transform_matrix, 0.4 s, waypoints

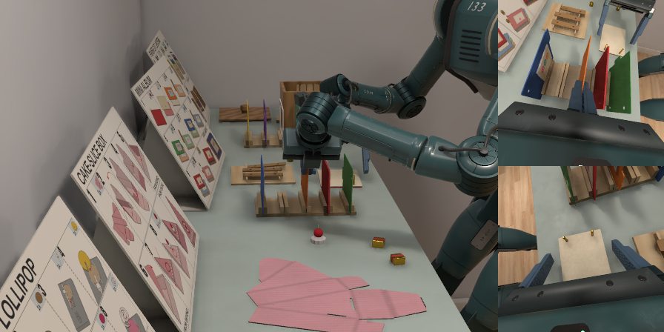R 383 -58 32, 3 64 -77, 100 -4 0, 110. L 481 160 101, 2 -70 -72, -100 1 -4, 1. Base. Camera 644 1780 597, -3 -96 -29, -100 3 -2
right matrix: 0.031 0.999 0.026 0.383 0.765 -0.040 0.643 -0.058 0.643 0.000 -0.765 0.032; gripper: 0.110
left matrix: -0.032 -0.999 0.018 0.481 -0.716 0.011 -0.698 0.160 0.697 -0.035 -0.716 0.101; gripper: 0.001
base: 0.000 0.000 0.000

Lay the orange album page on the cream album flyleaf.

right matrix: -0.184 0.972 0.149 0.393 0.744 0.039 0.667 -0.050 0.642 0.234 -0.730 0.108
left matrix: 0.039 -0.999 -0.026 0.480 -0.706 -0.009 -0.708 0.147 0.707 0.046 -0.706 0.200; gripper: 0.000
